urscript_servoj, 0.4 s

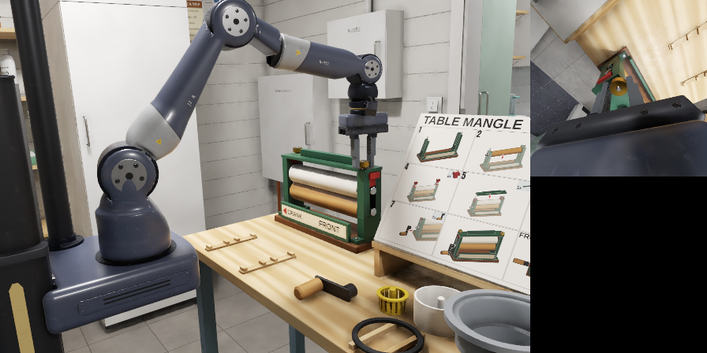R joints 13 44 58 0 78 -86, 601 -126 224, 0 0 -100, -96 29 0, 29. Torso joints 514. Base. Camera -180 -878 430, 53 82 -21, 83 -55 -5
servoj([0.2277, 0.7763, 1.0132, -0.0012, 1.3532, -1.5079])
rq_move(188)
set_torso([0.514])
set_base([0.000, 0.000, 0.0000])

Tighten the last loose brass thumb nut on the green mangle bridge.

servoj([0.2271, 0.7772, 1.0112, 0.0002, 1.3561, -0.5520])
rq_move(206)
set_base([0.000, 0.000, 0.0001])
